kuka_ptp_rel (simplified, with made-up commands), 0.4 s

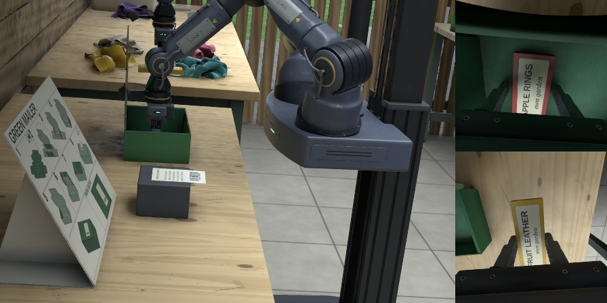R joints 7 26 -8 100 -21 51 0, 453 -332 163, 0 0 -100, -3 -100 0, 44. L joints -57 81 -51 87 50 48 -6, 472 -24 17, 0 0 -100, -2 -100 0, 74. Torso joints 533. Base. Camera 566 1884 637, -14 -94 -31, -99 12 9

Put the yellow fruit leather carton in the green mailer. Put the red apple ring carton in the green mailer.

R: PTP_REL {A1 0.02, A2 0.00, A3 0.00, A4 0.04, A5 -0.01, A6 -0.05, A7 0.00}
R: GRIP(39.7)
L: PTP_REL {A1 -0.80, A2 -1.44, A3 -0.73, A4 0.68, A5 -0.82, A6 1.00, A7 0.33}
